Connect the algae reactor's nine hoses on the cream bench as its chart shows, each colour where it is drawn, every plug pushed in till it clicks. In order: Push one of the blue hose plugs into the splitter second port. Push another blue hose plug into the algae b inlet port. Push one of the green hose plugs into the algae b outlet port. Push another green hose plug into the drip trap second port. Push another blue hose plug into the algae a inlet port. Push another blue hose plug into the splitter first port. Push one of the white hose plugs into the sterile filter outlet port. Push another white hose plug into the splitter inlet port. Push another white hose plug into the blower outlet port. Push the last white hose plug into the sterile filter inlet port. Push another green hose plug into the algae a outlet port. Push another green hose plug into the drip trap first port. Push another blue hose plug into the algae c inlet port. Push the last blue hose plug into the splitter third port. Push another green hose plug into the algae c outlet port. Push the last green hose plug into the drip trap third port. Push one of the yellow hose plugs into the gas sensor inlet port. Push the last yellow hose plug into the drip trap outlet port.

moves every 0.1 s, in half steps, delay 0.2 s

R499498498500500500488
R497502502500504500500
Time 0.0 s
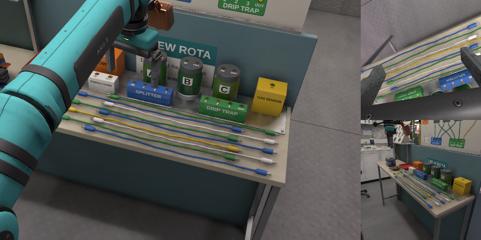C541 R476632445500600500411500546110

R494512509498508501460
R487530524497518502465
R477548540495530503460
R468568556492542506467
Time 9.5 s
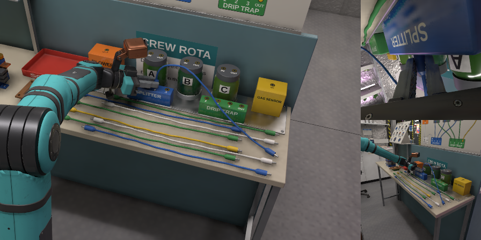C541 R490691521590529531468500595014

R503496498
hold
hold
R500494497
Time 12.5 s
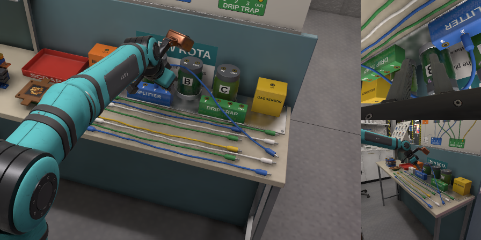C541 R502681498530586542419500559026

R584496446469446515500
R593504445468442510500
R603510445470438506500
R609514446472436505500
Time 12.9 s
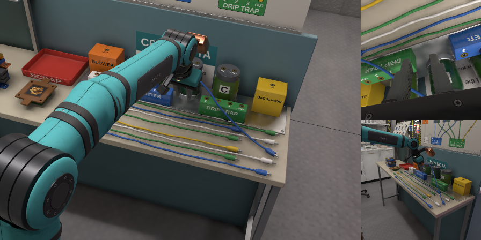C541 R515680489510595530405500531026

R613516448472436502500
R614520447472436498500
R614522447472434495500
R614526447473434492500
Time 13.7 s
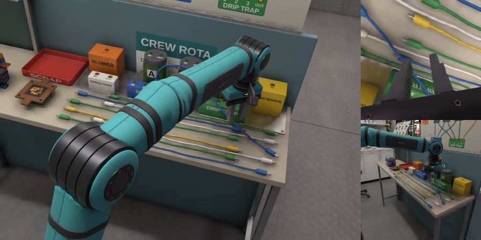C541 R556688471500600499412500453026

R601542459482444481500
R582542467485454481500
R557536477491468487500
R531528485493482490500
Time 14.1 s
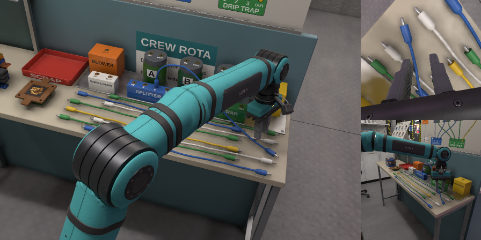C541 R575696463513599489434500425026

R513516494497492495500
R503506498
hold
hold
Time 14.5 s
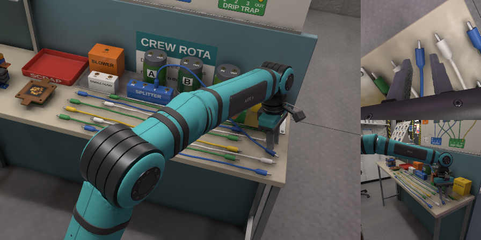C541 R581701460518597487443500418026

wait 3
R496496501
R494496502
hold
hold
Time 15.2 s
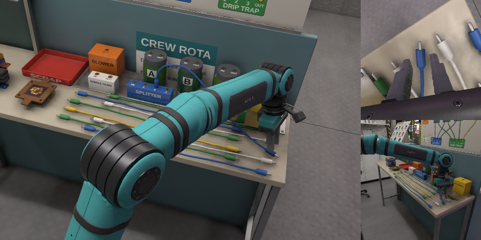C541 R581701461519597487443500418026

hold
R497508500
R496518501499498498500
R497532502
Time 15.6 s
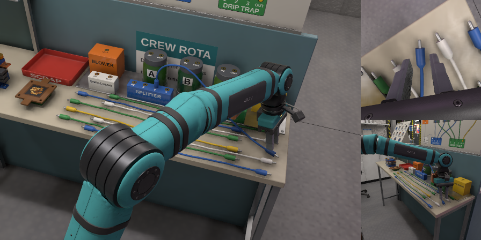C541 R581701461519597487443500418026

R497538502
R498536501500498500500
R497526500
R497512500
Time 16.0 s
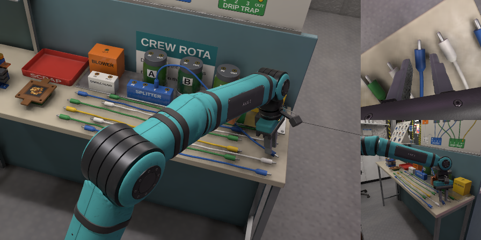C541 R581707461520597486444500417026

hold
hold
R497496500500500500474
hold
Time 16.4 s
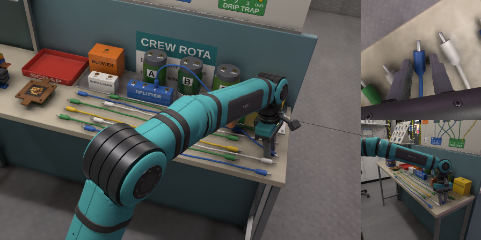C541 R581710461520597487445500417026

hold
hold
hold
hold
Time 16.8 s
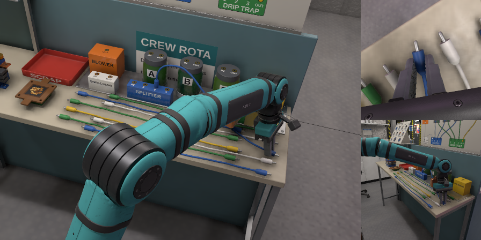C541 R581710461519597487445500417014

hold
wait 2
R499490498
R497482500
R492468506504500502500
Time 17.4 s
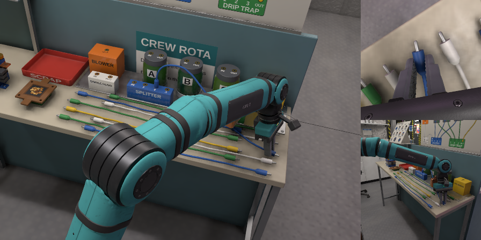C541 R581710461519597487445500417014

R483454514507502507500
R470436531511502516500
R457424547517502525500
R444418563523502533500
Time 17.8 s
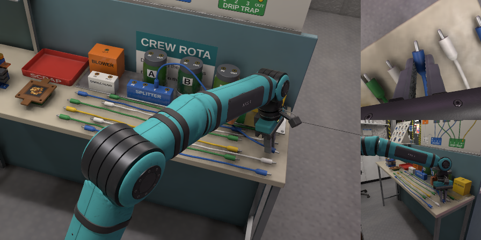C541 R579704463517598489444500417014

R434418573526504538500
R427420580530504543500
R421422586532504546500
R419426590535504546500
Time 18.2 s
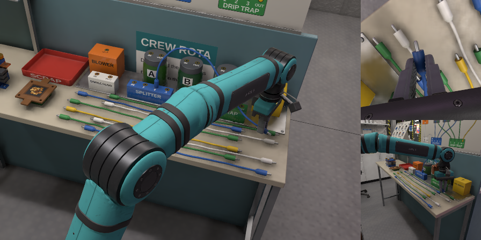C541 R571693472501600500443500418014

R416430593536504548500
R413436595537504550500
R412438598538504551500
R410444599540504550500
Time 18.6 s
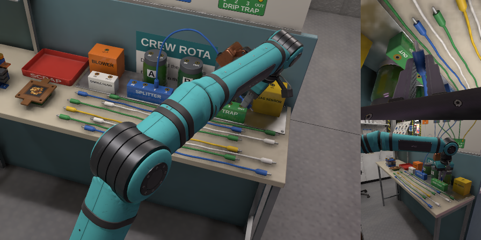C541 R558680487474595520441500420014

R412448601540504550500
R410454599541506552500
R410460599541506552500
R410470599543506551500
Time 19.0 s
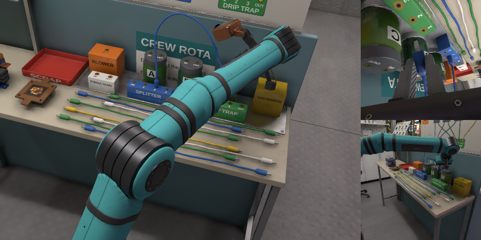C541 R540669507446573542438500421014

R412478598540506547500
R419490590537506543500
R427498580530504535500
R439504562522502524500
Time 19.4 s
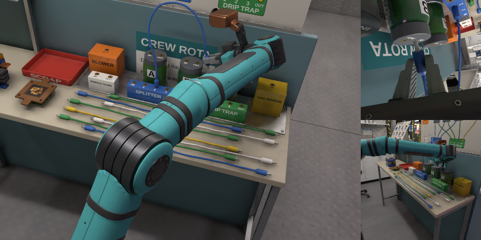C541 R525664524430542558436500423014

R452508546513502515500
R466508528
R480508517
hold
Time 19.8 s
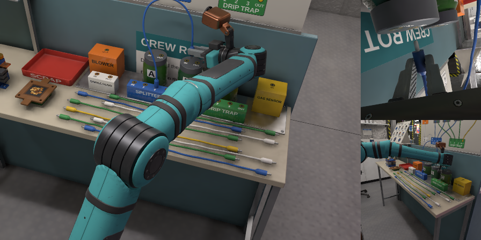C541 R515665535426524563435500424014

hold
R497498500
hold
hold
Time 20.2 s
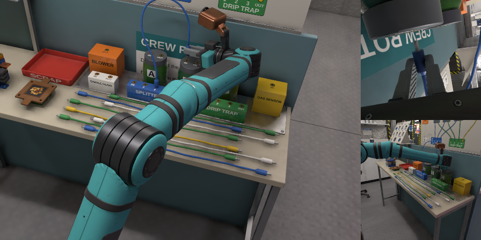C541 R514666537427523564435500424014

R499502498
R499506498
R499512498501500502500
R497516500
R497518500
R499520498
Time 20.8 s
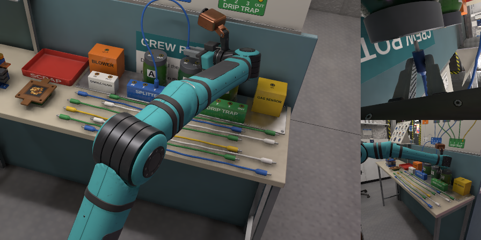C541 R514667537426523564435500424014

R499520498
R499522498
R499520498
R499520498
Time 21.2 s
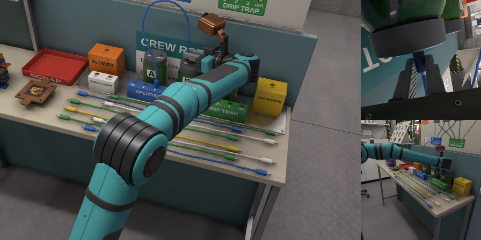C541 R514671537426522564434500424014

hold
hold
R499504498
R499498498
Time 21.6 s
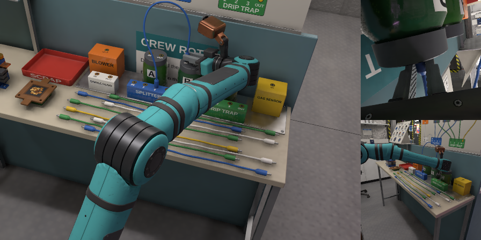C541 R514672537426521564434500425014

R499496498
hold
hold
R498496497499500498514
R498496497500500500506
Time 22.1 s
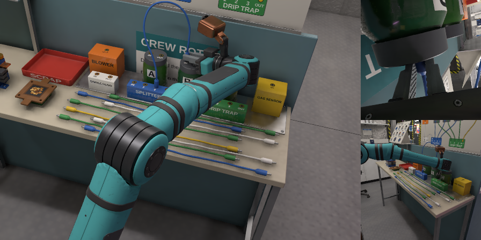C541 R514672537426522564435500424014

hold
hold
R502494496
R507492493
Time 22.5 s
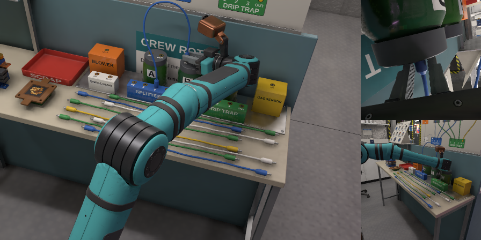C541 R514672537426522564435500424020

R519488482500500497500
R533484467
R547486448495498493500
R557492431488496486500
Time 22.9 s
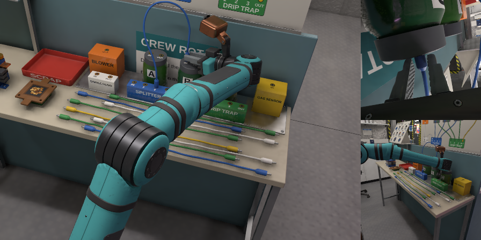C541 R516671535426523564435500424020

R559506417478492476503
R558520408470488465500
R553532402465484454500
R550538400462482449500
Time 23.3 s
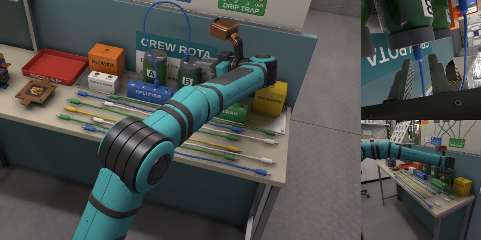C541 R526671523427534559437500422023

R548542401461480444500
R546544402462478441500
R544544406463476440500
R542542410465476439500
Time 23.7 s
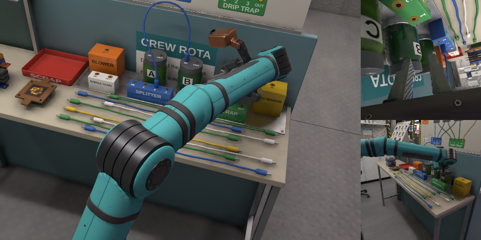C541 R536680504440570538447501415023

R537542420467478438500
R534540430470478436500
R528538442473480436500
R525534448474480435500
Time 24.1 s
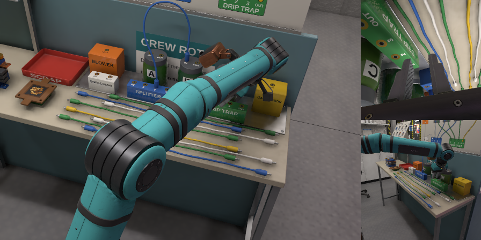C541 R543687490463591518458500409023

R522534455474482435500
R525532456477484436500
R525532458480488440500
R524534461486490451500
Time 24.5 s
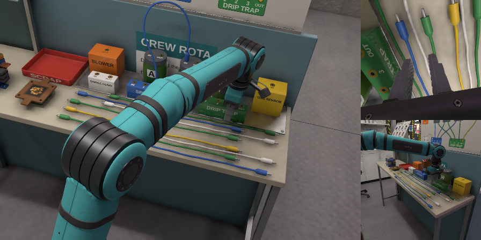C541 R548693481499600501469500405023

R517530471490492465500
R511526480495496479500
R505516489498498490500
hold
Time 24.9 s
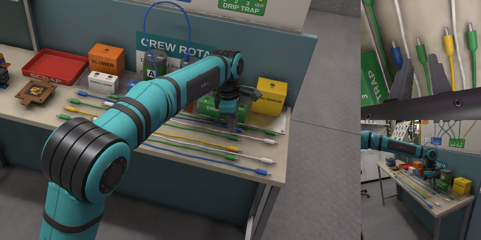C541 R552700475526596493474500403023

hold
hold
R497506500
R497518500
R497532500
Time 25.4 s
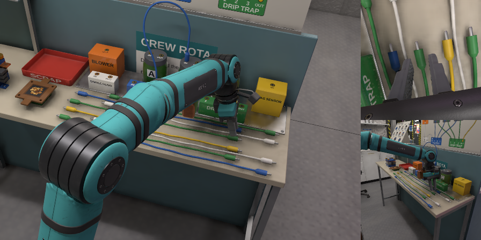C541 R553701474529595492475500403023

R497540500500498500500
R497536500
R497526500
hold
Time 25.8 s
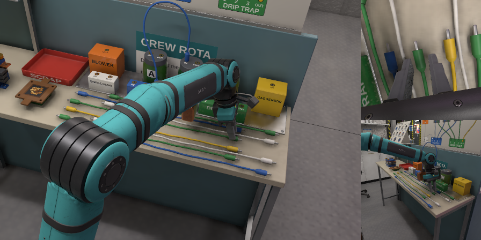C541 R552707474529595493475500403023

R499504498
hold
R499498498500500500477
hold
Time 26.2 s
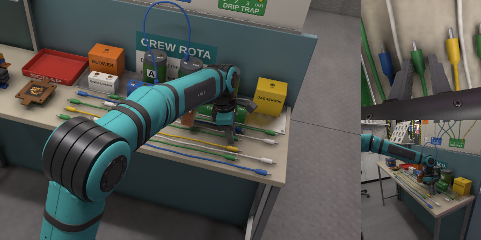C541 R552710475529595493475500403023

hold
hold
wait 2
R500490500
R498482501
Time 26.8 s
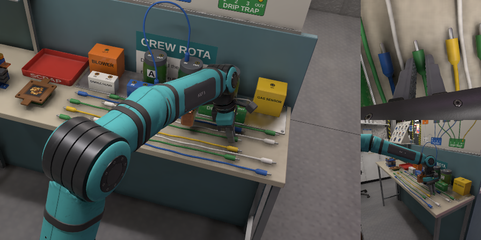C541 R552710474529595493475500403014

R498466504502504506500
R497452507505508514500
R498438514509516528500
R498432521513524540500
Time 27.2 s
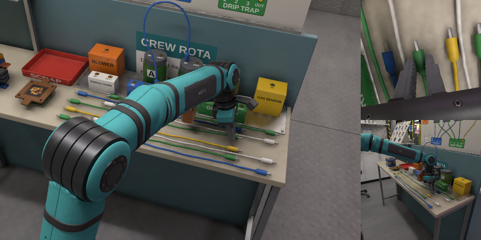C541 R552705475526596493474500404014

R496430529518530551500
R495432538524534556500
R493432546530534557500
R493436553532536556500
